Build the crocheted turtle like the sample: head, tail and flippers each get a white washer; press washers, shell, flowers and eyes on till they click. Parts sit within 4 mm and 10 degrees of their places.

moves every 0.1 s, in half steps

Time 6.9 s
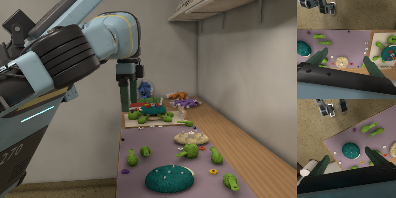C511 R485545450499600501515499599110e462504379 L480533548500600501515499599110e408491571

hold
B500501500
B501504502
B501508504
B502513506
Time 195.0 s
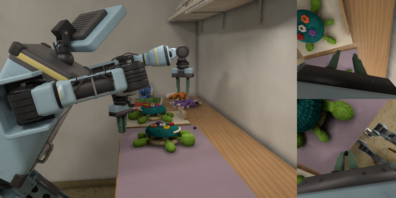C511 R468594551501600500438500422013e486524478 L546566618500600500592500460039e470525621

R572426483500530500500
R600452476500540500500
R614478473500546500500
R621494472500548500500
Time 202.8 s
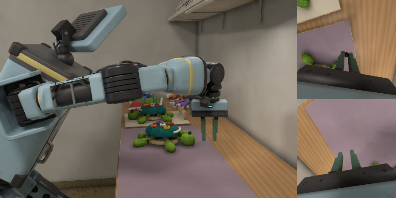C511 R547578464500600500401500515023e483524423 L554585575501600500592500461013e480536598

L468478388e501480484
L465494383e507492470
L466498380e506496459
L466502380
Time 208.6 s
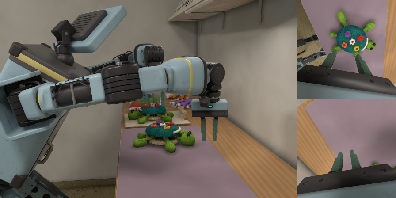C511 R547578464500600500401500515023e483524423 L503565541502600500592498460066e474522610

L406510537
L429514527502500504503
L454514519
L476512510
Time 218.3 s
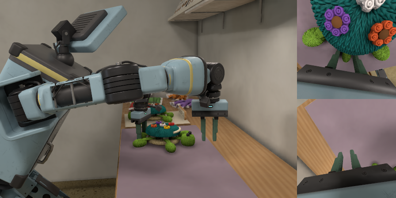C511 R547578464500600500401500515023e483524423 L489606554501600500454500411041e467546628

L500494500
L500484500
L500462500
L500438500
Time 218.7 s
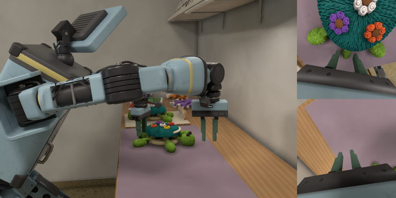C511 R547578464500600500401500515023e483524423 L489600555501600500454500411041e467544629

L500416500e500454500
L500400500e499446498
L496392497501500502505e499440494
L489390492e502442490
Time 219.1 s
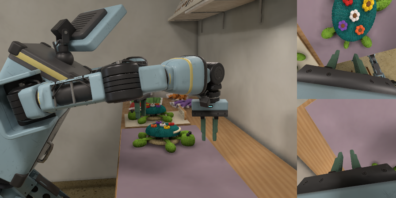C511 R547578464500600500401500515023e483523423 L489578554500600500454500411046e467533628

L473410482500500500521e501452488
L456446471e506468481
L453476470501500502510e508478480
L466494477
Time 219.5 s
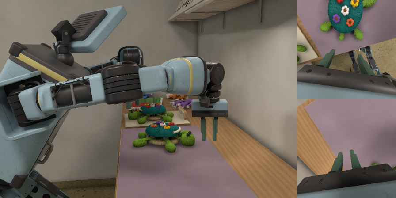C511 R547578464500600500401500515023e483524423 L480568549500600500454501411070e468525624

L479502486
hold
hold
hold
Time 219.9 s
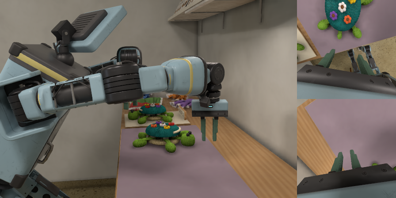C511 R547578464500600500401500515023e483524423 L479568548500600500454500411070e468524623

hold
hold
hold
hold
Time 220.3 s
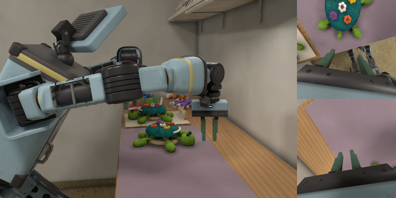C511 R547578464500600500401500515023e483524423 L479568548500600500454500411070e468524623

hold
hold
hold
hold
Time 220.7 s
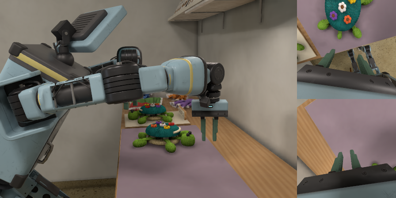C511 R547578464500600500401500515023e483524423 L479568548500600500454500411070e468524623

done
